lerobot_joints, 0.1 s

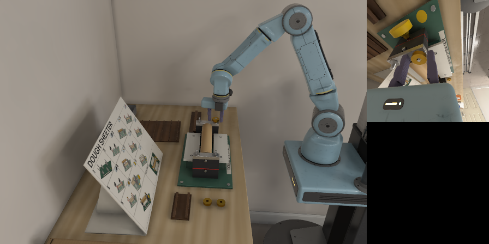R joints 17 21 14 118 -21 49 -90, 477 -44 126, -1 -1 -100, -98 19 1, 38. Torso joints 517. Base. Camera 521 1126 783, 8 -86 -50, -100 -9 -1
{"j1.pos": 17.2, "j2.pos": 20.9, "j3.pos": 14.2, "j4.pos": 118.2, "j5.pos": -21.1, "j6.pos": 49.2, "j7.pos": -89.6, "grip.pos": 53, "t1.pos": 516.8, "forward.pos": 0.0, "left.pos": 0.0, "turn_left.pos": 0.0}

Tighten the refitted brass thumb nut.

{"j1.pos": 23.2, "j2.pos": 21.6, "j3.pos": 20.3, "j4.pos": 118.0, "j5.pos": -24.7, "j6.pos": 49.7, "j7.pos": -113.8, "grip.pos": 53, "t1.pos": 516.8, "forward.pos": 0.0, "left.pos": 0.0, "turn_left.pos": 0.0}
